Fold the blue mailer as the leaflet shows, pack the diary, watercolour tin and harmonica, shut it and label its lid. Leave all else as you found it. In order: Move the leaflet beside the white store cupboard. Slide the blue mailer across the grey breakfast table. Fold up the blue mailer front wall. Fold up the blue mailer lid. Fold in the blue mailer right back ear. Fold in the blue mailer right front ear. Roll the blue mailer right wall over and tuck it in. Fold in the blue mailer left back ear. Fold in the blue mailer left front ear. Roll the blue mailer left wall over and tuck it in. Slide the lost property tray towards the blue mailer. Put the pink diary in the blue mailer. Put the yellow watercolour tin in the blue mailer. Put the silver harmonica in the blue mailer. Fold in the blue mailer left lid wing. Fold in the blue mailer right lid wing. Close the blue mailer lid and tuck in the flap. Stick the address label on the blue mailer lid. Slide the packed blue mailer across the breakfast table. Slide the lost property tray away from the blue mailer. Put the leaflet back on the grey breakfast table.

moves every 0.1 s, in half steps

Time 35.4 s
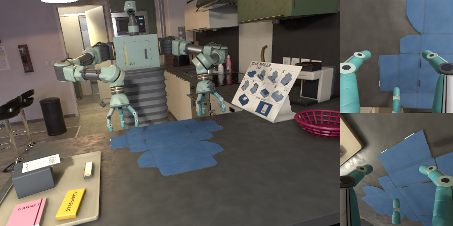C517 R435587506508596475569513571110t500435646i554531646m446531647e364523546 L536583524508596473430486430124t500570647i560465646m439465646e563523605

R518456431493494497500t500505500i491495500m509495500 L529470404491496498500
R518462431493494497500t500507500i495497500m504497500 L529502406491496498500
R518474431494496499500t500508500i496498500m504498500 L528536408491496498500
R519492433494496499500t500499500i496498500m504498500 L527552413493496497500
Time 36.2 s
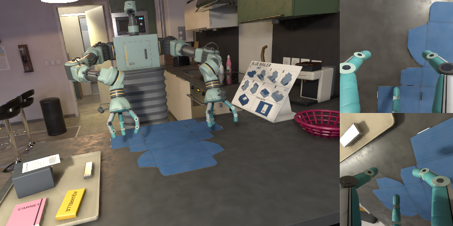C517 R442587481512595470564516575085t500446647i542524647m458525647e378522543 L543589500510594468432483429124t500570647i560465646m439465646e548526590

R511528463m496502500
hold
R500500498
hold
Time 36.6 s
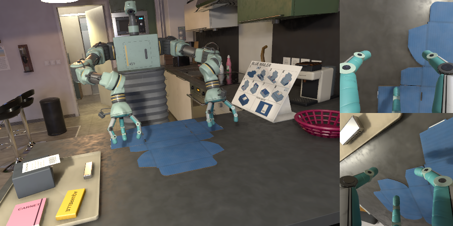C517 R443590477512594469564517575090t500446647i546527646m454526647e384525544 L544589501510594467432483429124t500570647i560465646m439465646e548526590

hold
hold
hold
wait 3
R497520505 L497520505
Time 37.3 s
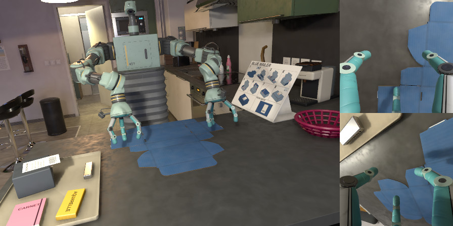C517 R443590477512594469565517575091t500446647i546527646m454526647e384525544 L543589501511594467432483429124t500570647i560465646m439465646e548526590

R497542505 L497542505
R497552505 L497550505
R498540502 L498538502
R498528502 L498528502
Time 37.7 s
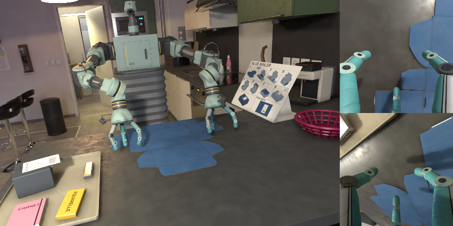C517 R443598477512594469564517575091t500446647i546527646m454526647e385530545 L543596501510594468432483429124t500570647i560465646m439465646e546530590

R499520504 L499520504
R499510504 L497510505
hold
hold
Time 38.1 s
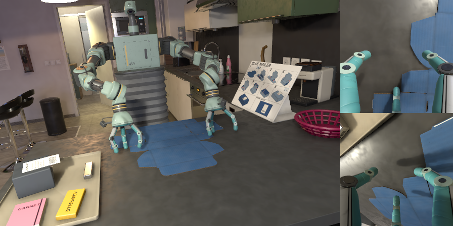C517 R443600477512594469564517575090t500446647i545526646m454526647e386531545 L543599501510594468432483429123t500570647i560465646m440466646e545531590

hold
R502502508 L495502503
R504500511i502502501 L489502506m498499500
R506500517 L486502509
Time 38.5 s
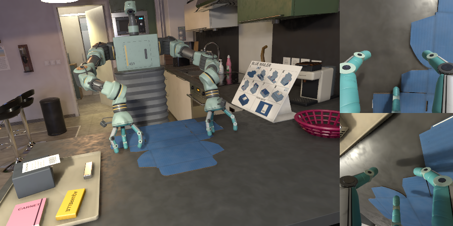C517 R443601478512594469564517575089t500446647i545524646m454526647e386531545 L543599501510594468432483429123t500570647i560465646m441465647e545531590

R504500520i503504501 L482502514
R495500526 L480502521m496500500
R484502532500502500500i504505501 L477502527500502500500m495499500
R471502539502504502500 L472504534502502502500m494499500e509516514
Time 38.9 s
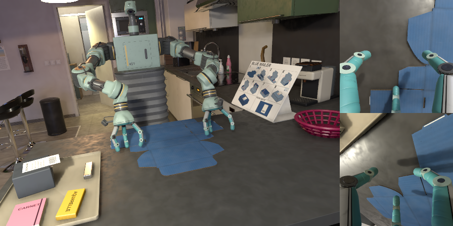C517 R443600481512594469565517574089t500446647i544526647m454526647e383531545 L540599503510594468431483429121t500570647i560465646m443466647e547532591

R465504546504506501500 L466504542504504501500m493498499e512514516
R460504551506506501500i506504500 L461506547504502501500m492498499
R457506556506506501500i507504500 L459506549504502501500m491498498
R453506559507508503500 L458506552504502501500m491498498
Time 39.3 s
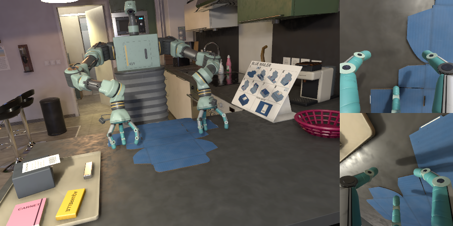C517 R437601489510595471567515573089t500446647i544527647m454526647e374531546 L534599510509595470430485430122t500570647i560465646m442466648e550533595

R451506561507508503500i508504500 L456506554505504503500m490498498
R453506561505508503500 L456506554507504503500m491498498
R453506561506506501500i509503499e451496510 L458506552506504501500m492498498
R457506556504506501500 L459506549504502501500
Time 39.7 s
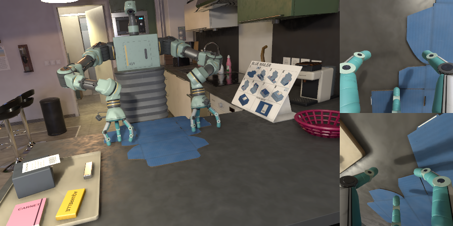C517 R429601499508596474570514570089t500446647i544526647m454526647e364530548 L527600519507596474429487431125t500570647i560465646m438465647e553533598

R458506552506506501500i509504499 L460506545504502501500
R463506547504506501500i508503500 L466506542504502501500m496499499
R469504539504506501500 L472506534
R481504526 L483504524m497499499
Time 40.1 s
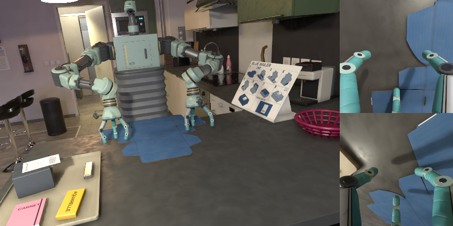C517 R423601507506597476572512568091t500446647i547527646m454526647e356529550 L521600526506597476427488432126t500570647i560465646m437464646e555533599

R489504515 L491504514500500500500m497500499
Lm497500499
hold
Lm497499500
R497498507t500504500i500499501m504498500 L496496503
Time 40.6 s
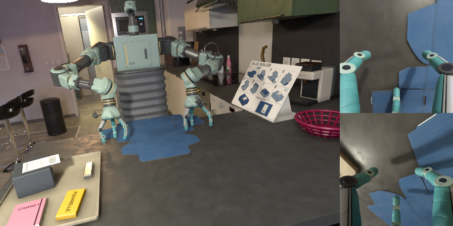C517 R422601508506597477573512567091t500446647i547527646m454526647e355529550 L520600527506597477427488432125t500571647i560465646m438465646e555533599

R494466520502502498500t500512500i490494501m510494500 L487472505500490502500
R491432537504506491500i490494500m510494500 L473448506501480506500
R486426570510516471500t500512500i490495500m510494500 L447450509504464507500
R481450606519526453500t500512500i487498500m511494500 L421474514506450509500m498504500
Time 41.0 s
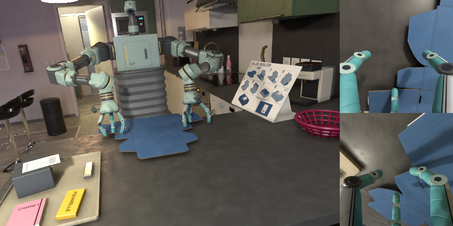C517 R421593513510597479576506565068t500459647i541515646m464521647e349526552 L517595528506597479435488425126t500571647i560465646m440458646e554530598

R480472629525534442500t500511500i485501500m510494500 L400496519508442511500m498505500
R472480632528538437500t500506500i493498500m505497500 L400506521510440510500m502502500e439514451
R474480632528538437500t500503500i495497500m503498500 L402510520510440510500e439508453
R477482634528536437500t500505498i494497498m506496498e384520618 L406510520510440510500e437502454
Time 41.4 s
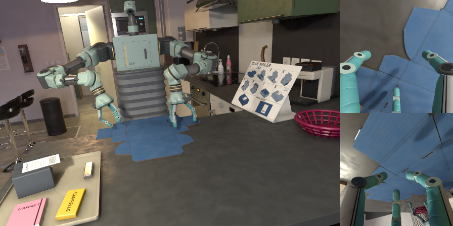C517 R418589537542590488583467545047t500469647i528516647m473516647e327534569 L499595531506599486466489406125t500571647i560465646m438464646e545532590

R479482633528536437500t500501500i498499500m501499500e391500623 L406510520510440510500e435510461
R479482633528536437500 L408508521510440510500e437510464
R476484621530536439500 L406510522510440510500e436514468
R480488608530534439500 L412510520508444511500
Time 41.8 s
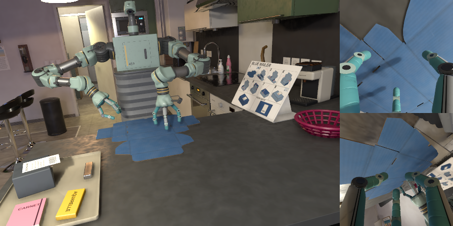C517 R414586560571570488571432519044t500470647i526515647m474515647e308531591 L482597535504600495504495400124t500571647i560465646m439465646e534534583

R504508609534528440500 L434518516506460507500
R534530613537522441500 L463522508503476505500
R548538594533514452500 L487522505
R543532560524508466500 L498516502500496502500
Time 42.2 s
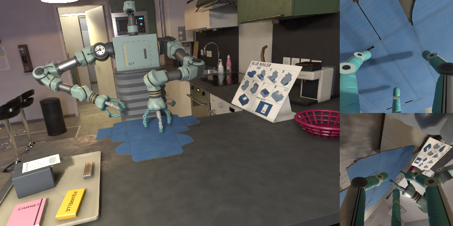C517 R418589578589544488543410492044t500470647i526515647m474515647e304534602 L472601537501600498523498403124t500571647i560465646m439465646e527538581

R534524536516504478500 L502510502
R528522527513502483500 L502508502
R524522526515502483500 L500508502
R524522528515502483500 L501508504
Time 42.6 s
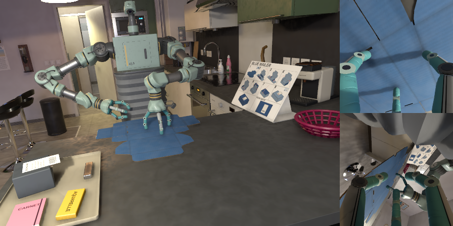C517 R423593583594533490531407482044t500470647i526515647m474515647e308537596 L472603536501600498524498403124t500571647i560465646m439465646e527539582

R530530524515502483500 L501512504
R541546518511502485500e544556468 L503520504e496502499
R548550504508502490500e551558463 L503526504e493500497
R549538488505500495500e549546461 L503526504m500501501
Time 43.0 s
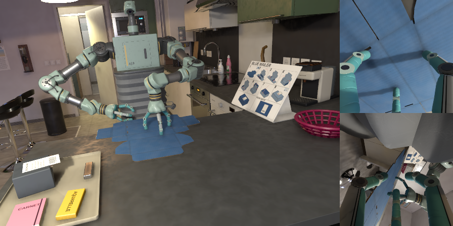C517 R429601586597524491521406475044t500470647i526515647m474515647e315546591 L472604536500600499523499403125t500571647i561464646m439464646e526538581

R548520474e540530465 L503526505
R546504466e535522470 Li499501502
R537498472e524514479
R521496483
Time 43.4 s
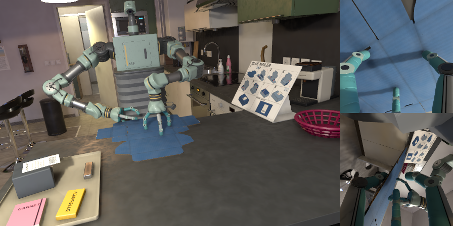C517 R437603581597524491521406474044t500470647i526515647m474515647e321551586 L472604536500600500523500403125t500570647i562464646m440464646e526538581

Li498501502m500502502
Lt500499500m499502502
Li498502502
hold
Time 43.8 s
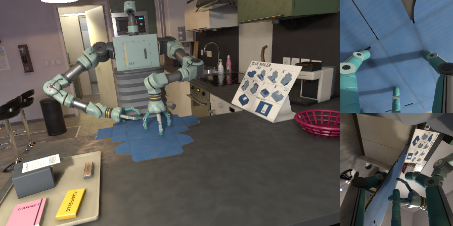C517 R438603581597524491521406473044t500470647i526515647m474515647e322551585 L472604536500600500523500403124t500570647i562464647m440464647e526538581

hold
Li497502502
R504498499t500500499 Li497502501
R506498499 Lm498502500
Lt500501500
R504498499
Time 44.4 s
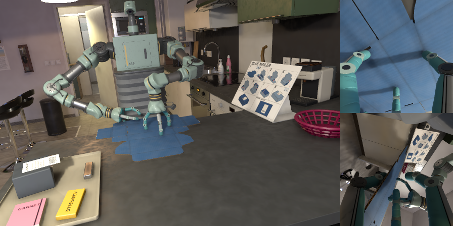C517 R438603580597524491521406473044t500470646i526515647m474515647e322551585 L472604536500600500523500403124t500570647i562465646m440465647e526538581

Li496502502
Lm498502501
R504496499
R502480500500498498500t500500501
R502462500499494496500
R503448495499492494500 Lm497502500
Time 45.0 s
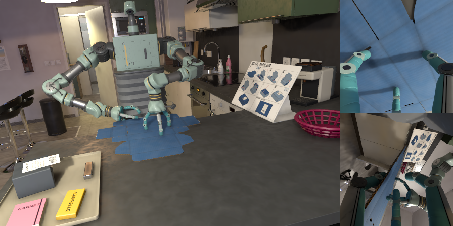C517 R437600580597523492520406474046t500468647i526515647m474515647e321550585 L472604536500600500523500403125t500571647i561465647m440465647e526538581

R506444489499492494500e502456463 Li496502501
R510442480499492496500t500504499e505450456 Lt500499500
R513444473498494500500e511448453
R517448464498494502500t500509498e513448452
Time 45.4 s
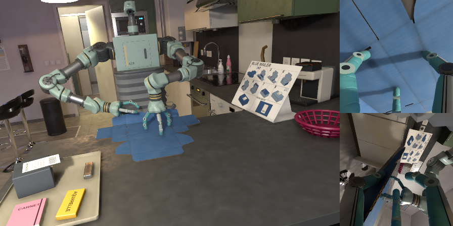C517 R438591577597522496520406474049t500463648i526515647m474515647e321542579 L472604536500600501523501403124t500570647i561465646m439465646e526538581

R518456459499494504500t500511498e518448451 Li495502502
R521462453500496508500t500512497e521450453
R522470450498496511500t500513497e523454454 Li495503502
R524476448499498513500t500513496e528460457
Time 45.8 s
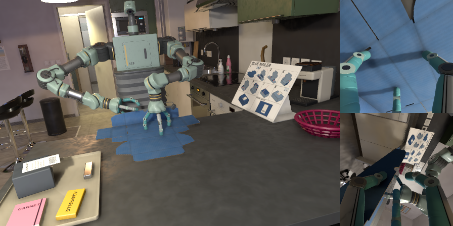C517 R441586569596527498526407474045t500469647i526515647m474515647e324534572 L472604536500600500523500403124t500570646i561464646m439466646e526538581

R522488446497498517500t500511497e527466462
R521498445498500521500e528472466 Lm499500501
R522506446499500523500e538466457 Li496503502
R521510455499500523500t500502499e552446444 Lm499499501
